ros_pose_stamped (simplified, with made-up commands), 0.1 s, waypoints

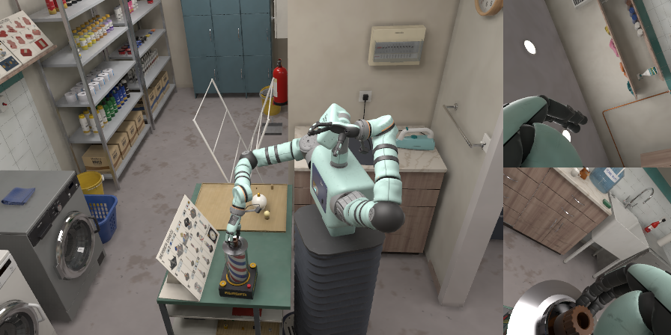R 438 31 1147, 0 -2 -100, 69 73 -1, 30, tips 12 18 105, 20 60 105, 5 61 106. L 155 256 1711, 81 54 -21, -58 69 -44, 81, tips 13 10 103, 18 -89 104, 3 -90 105. Base. Camera 511 1226 2340, -11 -81 -57, -98 18 -6
right_pose: {position: {x: 0.4383, y: 0.0314, z: 1.1470}, orientation: {x: 0.369, y: 0.930, z: -0.007, w: 0.004}}
right_gripper: {position: 0.0298}
right_thumb: {thumb_x: 0.0120, thumb_y: 0.0182, thumb_z: 0.1048}
right_index: {index_x: 0.0198, index_y: 0.0605, index_z: 0.1051}
right_middle: {middle_x: 0.0052, middle_y: 0.0607, middle_z: 0.1057}
left_pose: {position: {x: 0.1553, y: 0.2562, z: 1.7110}, orientation: {x: -0.394, y: 0.671, z: 0.038, w: 0.627}}
left_gripper: {position: 0.0806}
left_thumb: {thumb_x: 0.0128, thumb_y: 0.0104, thumb_z: 0.1033}
left_index: {index_x: 0.0178, index_y: -0.0891, index_z: 0.1042}
left_middle: {middle_x: 0.0034, middle_y: -0.0896, middle_z: 0.1052}
base: {forward: 0.0000, left: 0.0000, turn_left: 0.000}

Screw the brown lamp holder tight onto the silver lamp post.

right_pose: {position: {x: 0.4390, y: 0.0312, z: 1.1472}, orientation: {x: 0.068, y: 0.998, z: -0.004, w: 0.000}}
right_gripper: {position: 0.0295}
right_thumb: {thumb_x: 0.0117, thumb_y: 0.0190, thumb_z: 0.1048}
right_index: {index_x: 0.0208, index_y: 0.0597, index_z: 0.1051}
right_middle: {middle_x: 0.0052, middle_y: 0.0605, middle_z: 0.1057}
left_pose: {position: {x: 0.1556, y: 0.2572, z: 1.7109}, orientation: {x: -0.392, y: 0.673, z: 0.038, w: 0.626}}
left_thumb: {thumb_x: 0.0127, thumb_y: 0.0103, thumb_z: 0.1033}
left_index: {index_x: 0.0178, index_y: -0.0890, index_z: 0.1043}
base: {forward: -0.0001, left: 0.0003, turn_left: 0.000}
